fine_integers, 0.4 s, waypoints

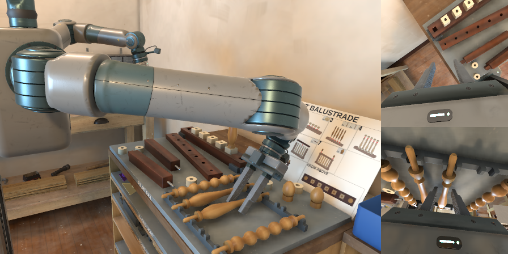R 522 -307 39, -60 0 -80, 0 -100 0, 45. L 539 359 218, 24 -11 -97, -42 -91 0, 60. Base. Camera 33 -869 497, 48 82 -30, 87 -50 3
52232,-30654,3912,29764,46,-10015,4502,53891,35878,21783,29862,-6642,3987,5996,0,0,0

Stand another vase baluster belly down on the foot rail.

52240,-30631,3906,29748,43,-10044,702,53895,35874,21785,29857,-6641,3991,5996,-6,7,2
